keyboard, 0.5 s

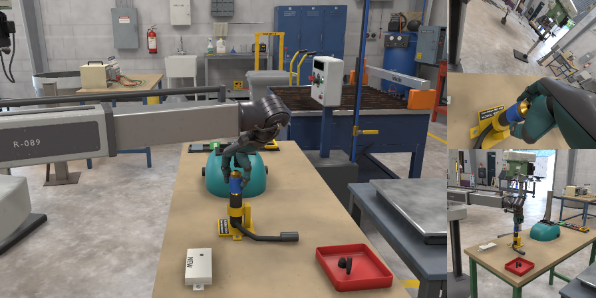R 30 405 1002, 1 100 0, -69 1 73, 39, tips 15 21 122, 24 74 123, 6 74 122, -9 31 78, -18 32 70. Camera 553, 0 30 95, 100 1 0

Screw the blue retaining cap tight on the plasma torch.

> d1 r1 q17 x1 thumb 0 1 0 index 0 -1 0
